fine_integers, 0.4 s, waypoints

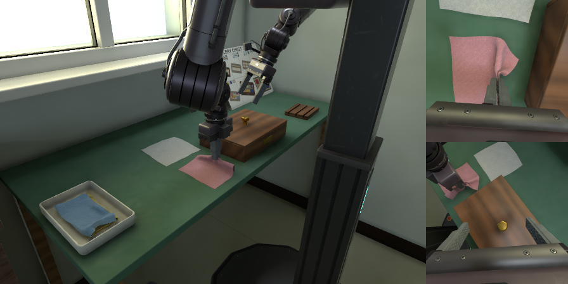R 274 -182 184, 27 38 -88, 82 -57 0, 110. L 259 34 41, 0 0 -100, -8 -100 0, 2. Base. Camera -196 668 482, 53 -72 -45, -81 -59 0
27419,-18163,18350,-25300,-13155,-6283,11000,25941,3354,4053,31389,-1239,1,236,0,0,0

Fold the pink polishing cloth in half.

27431,-18150,18339,-25316,-13165,-6275,11000,26119,5157,5978,31426,-1236,18,110,-12,-7,1
